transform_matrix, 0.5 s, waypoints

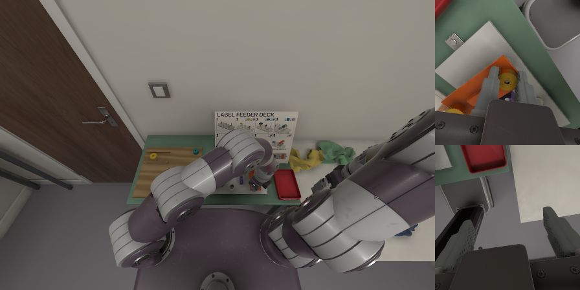R 216 -407 1110, 0 0 -100, 0 -100 0, 94. L 303 -189 926, 0 0 -100, -66 75 0, 24. Base. Head 0 55. Camera 14 -3 1690, 57 0 -82, 0 -100 0
right matrix: 1.000 0.001 0.001 0.216 0.001 -1.000 -0.004 -0.407 0.001 0.004 -1.000 1.110; gripper: 0.094
left matrix: -0.752 -0.659 0.000 0.303 -0.659 0.752 -0.002 -0.189 0.001 -0.001 -1.000 0.926; gripper: 0.024
base: 0.000 0.000 0.000
head: 0.000 0.961

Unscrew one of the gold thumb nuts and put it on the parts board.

right matrix: 1.000 0.000 -0.001 0.216 0.000 -1.000 -0.001 -0.407 -0.001 0.001 -1.000 1.110
left matrix: 0.331 -0.944 0.003 0.303 -0.944 -0.331 -0.008 -0.189 0.008 0.000 -1.000 0.926; gripper: 0.000
head: 0.002 0.960
